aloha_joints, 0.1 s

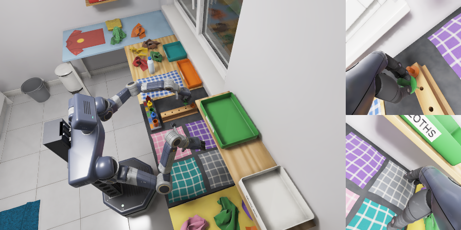R joints 22 75 -29 90 34 -116 24, 558 -193 272, 0 0 -100, 100 0 0, 96, tips 15 -12 123, 21 106 124, 4 106 125, -13 107 122, -28 104 102. L joints 37 80 -65 69 54 -75 27, 666 238 156, 0 0 -100, -100 0 0, 8, tips 16 -32 124, 24 -54 126, 7 -57 125, -10 -42 57, -22 -41 52. Torso joints 480. Base. Camera 361 -652 1338, 12 56 -82, 95 -29 -6
[0.638, 1.401, -1.143, 1.209, 0.949, -1.313, 0.473, 0.09, 0.016, -0.032, 0.124, 0.024, -0.054, 0.126, 0.007, -0.057, 0.125, -0.010, -0.042, 0.057, -0.022, -0.041, 0.052, 0.387, 1.301, -0.515, 1.575, 0.592, -2.017, 0.422, 1.00, 0.015, -0.012, 0.123, 0.021, 0.106, 0.124, 0.004, 0.106, 0.125, -0.013, 0.107, 0.122, -0.028, 0.104, 0.102, 0.480, 0.000, 0.000, 0.000]

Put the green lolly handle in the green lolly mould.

[0.694, 1.445, -1.130, 1.300, 0.999, -1.381, 0.500, 0.00, 0.016, -0.038, 0.122, 0.023, -0.050, 0.124, 0.006, -0.052, 0.123, -0.010, -0.043, 0.057, -0.021, -0.040, 0.053, 0.386, 1.304, -0.514, 1.575, 0.593, -2.019, 0.423, 1.00, 0.015, -0.012, 0.123, 0.021, 0.106, 0.124, 0.004, 0.106, 0.125, -0.013, 0.107, 0.122, -0.028, 0.104, 0.102, 0.480, 0.000, 0.000, 0.000]
